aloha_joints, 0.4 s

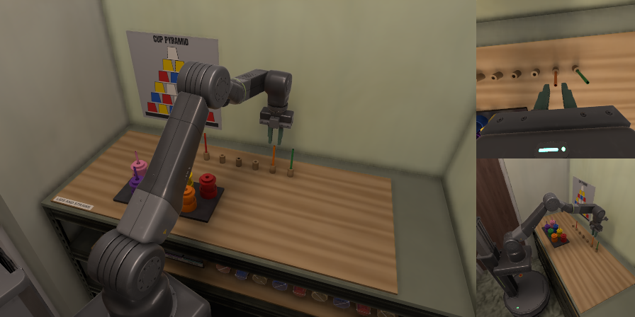R joints -8 59 43 0 79 -9, 748 34 158, -1 0 -100, 29 -96 0, 23. Torso joints 475. Base. Camera -145 -439 826, 65 47 -60, 58 -82 -1
[-0.143, 1.023, 0.743, 0.004, 1.378, -0.150, 0.21, 0.475, 0.000, 0.000, 0.000]

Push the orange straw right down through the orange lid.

[-0.144, 1.067, 0.787, 0.001, 1.286, -0.149, 0.21, 0.475, 0.000, 0.000, 0.000]
